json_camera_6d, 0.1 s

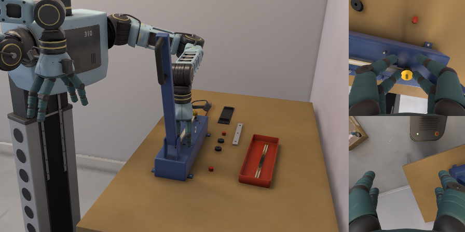R -280 -24 914, -3 92 38, 57 -30 77, 112, tips 19 -66 131, 19 66 131, -19 66 131, -19 -66 131. L 29 76 1232, 4 92 38, -5 39 -92, 35, tips 19 25 131, 19 -25 131, -19 -18 133, -19 18 133. Base. Camera 640, 3 -92 -38
{"right": {"position": [-0.280, -0.024, 0.914], "rotation": [-0.824, -0.241, 0.512, 0.565, -0.301, 0.768], "gripper": 0.112, "thumb": [0.019, -0.066, 0.131], "index": [0.019, 0.066, 0.131], "middle": [-0.019, 0.066, 0.131], "ring": [-0.019, -0.066, 0.131]}, "left": {"position": [0.029, 0.076, 1.232], "rotation": [0.998, -0.014, -0.063, -0.053, 0.386, -0.921], "gripper": 0.035, "thumb": [0.019, 0.025, 0.131], "index": [0.019, -0.025, 0.131], "middle": [-0.019, -0.018, 0.133], "ring": [-0.019, 0.018, 0.133]}, "base": [0.000, 0.000, 0.000]}

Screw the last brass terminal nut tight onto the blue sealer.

{"right": {"position": [-0.280, -0.024, 0.914], "rotation": [-0.824, -0.241, 0.512, 0.565, -0.300, 0.768], "gripper": 0.112, "thumb": [0.019, -0.066, 0.131], "index": [0.019, 0.066, 0.131], "middle": [-0.019, 0.066, 0.131], "ring": [-0.019, -0.066, 0.131]}, "left": {"position": [0.028, 0.078, 1.229], "rotation": [0.966, 0.059, -0.251, -0.255, 0.364, -0.896], "gripper": 0.035, "thumb": [0.019, 0.025, 0.131], "index": [0.019, -0.025, 0.131], "middle": [-0.019, -0.001, 0.126], "ring": [-0.019, 0.000, 0.126]}, "base": [0.000, 0.000, 0.000]}
